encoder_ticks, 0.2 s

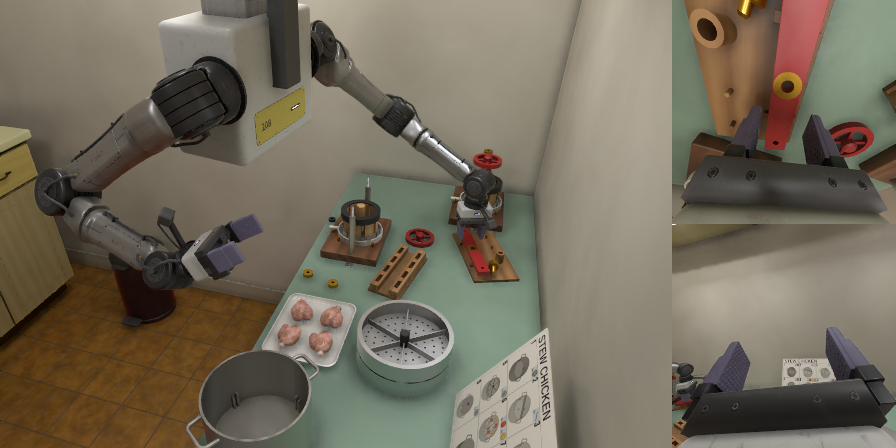R joints -59 10 25 139 -8 44 35, 199 -324 1256, 82 28 49, 28 -96 9, 94. L joints 25 45 -46 68 56 -67 -48, 469 442 885, -1 -1 -100, -87 -48 1, 52. Torso joints 667. Base. Camera 663 -909 1757, -37 76 -54, 90 44 0
1378,2162,2333,3630,1953,2546,2448,94,2338,2564,1521,2824,2683,1284,1499,52,667,0,0,2048

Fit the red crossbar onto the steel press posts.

1378,2162,2334,3630,1953,2547,2448,94,2336,2564,1519,2822,2676,1291,1502,52,667,0,0,2048
